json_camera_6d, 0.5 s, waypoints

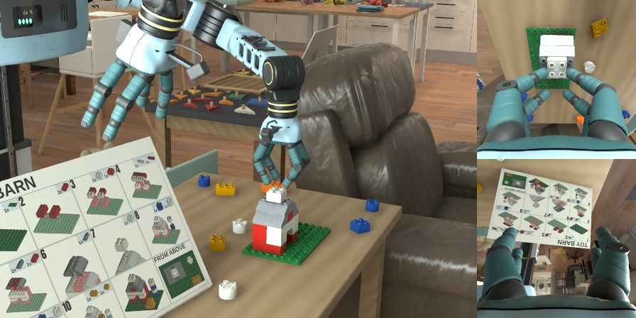R -158 -64 1007, -36 82 44, -43 27 -86, 112, tips 19 -66 131, 19 66 131, -19 66 131, -19 -66 131. L 87 39 1462, -1 95 30, -90 -14 41, 25, tips 19 22 130, 19 -20 129, -19 -18 129, -19 18 129. Base. Camera 626, 1 -95 -30
{"right": {"position": [-0.158, -0.064, 1.007], "rotation": [0.826, 0.501, -0.257, -0.433, 0.273, -0.859], "gripper": 0.112, "thumb": [0.019, -0.066, 0.131], "index": [0.019, 0.066, 0.131], "middle": [-0.019, 0.066, 0.131], "ring": [-0.019, -0.066, 0.131]}, "left": {"position": [0.087, 0.039, 1.462], "rotation": [-0.437, 0.268, -0.859, -0.899, -0.139, 0.414], "gripper": 0.025, "thumb": [0.019, 0.022, 0.130], "index": [0.019, -0.020, 0.129], "middle": [-0.019, -0.018, 0.129], "ring": [-0.019, 0.018, 0.129]}, "base": [0.000, 0.000, 0.000]}

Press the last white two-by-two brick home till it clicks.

{"right": {"position": [-0.158, -0.064, 1.007], "rotation": [0.826, 0.501, -0.257, -0.433, 0.273, -0.859], "gripper": 0.112, "thumb": [0.019, -0.066, 0.131], "index": [0.019, 0.066, 0.131], "middle": [-0.019, 0.066, 0.131], "ring": [-0.019, -0.066, 0.131]}, "left": {"position": [0.088, 0.039, 1.462], "rotation": [-0.437, 0.272, -0.857, -0.899, -0.142, 0.413], "gripper": 0.019, "thumb": [0.019, 0.017, 0.131], "index": [0.019, -0.017, 0.131], "middle": [-0.019, -0.018, 0.131], "ring": [-0.019, 0.017, 0.131]}, "base": [0.000, 0.000, 0.000]}
